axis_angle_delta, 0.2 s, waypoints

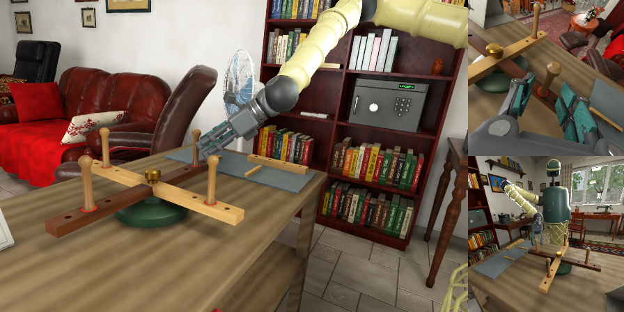R 799 172 911, 69 33 -65, 44 -90 0, 50. Base. Camera 349 793 1124, 49 -82 -30, -85 -53 7

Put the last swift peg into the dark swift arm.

position: -3.4 -2.1 7.0; rotation: -0.45 0.62 -0.64 0.1; gripper: 11.2
base: 0.0 0.1 0.1
